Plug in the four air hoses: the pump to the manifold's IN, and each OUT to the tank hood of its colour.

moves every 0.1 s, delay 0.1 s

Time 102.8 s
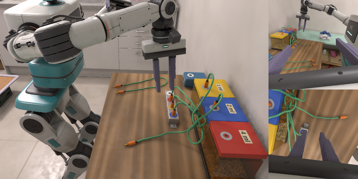C535 R528603395507599490400507497036e461546363 L484573535511507401404476487128e420617596

R485512488496527511500
R484512488495527510500
R485513487494527510500
R485514488492527510500e509504509
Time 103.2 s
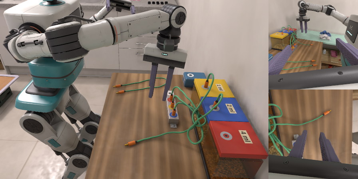C535 R521609390485598485408492539036e465547367 L484573535511507401404476487128e420617596

R486514489490527509500e509501511
R485514490489526509500e509499513
R485515489488525509500e510502513
R486517488487525508500
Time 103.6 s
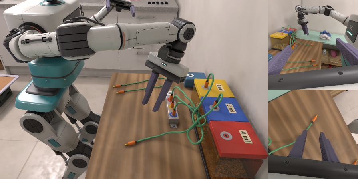C535 R514615385464591481433489573036e469548372 L484574535511507401404476487128e420617596

R484524488487523508500
R483529487488519507500
R485531488492512504500
R487530490496505501500
